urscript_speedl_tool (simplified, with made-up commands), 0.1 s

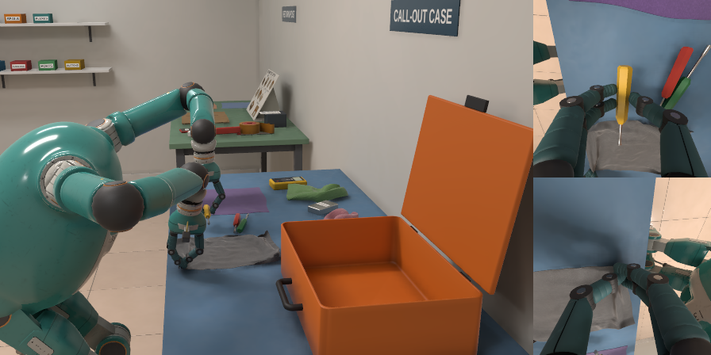R -212 594 1352, -17 97 18, -98 -14 -14, 0, tips 0 -3 145, 12 -4 144, -12 5 147. L -181 560 1647, 0 100 1, 99 -1 15, 14, tips 0 17 145, 12 -14 146, -12 -14 146. Base. Camera 1419, 0 27 96, 100 1 0

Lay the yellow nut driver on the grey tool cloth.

right: speedl(in_tool([0.000, 0.000, 0.000, 0.00, 0.00, 0.00]), a=5)
right: rq_move(255)
right: set_thumb([0.000, 0.000, 0.000])
right: set_index([0.000, 0.000, 0.000])
right: set_middle([0.000, 0.000, 0.000])
left: speedl(in_tool([-0.131, 0.004, -0.004, 0.00, 0.00, 0.00]), a=5)
left: rq_move(254)
left: set_thumb([0.000, 0.000, 0.000])
left: set_index([0.000, 0.000, 0.000])
left: set_middle([0.000, 0.000, 0.000])
set_base([0.000, 0.000, 0.00])
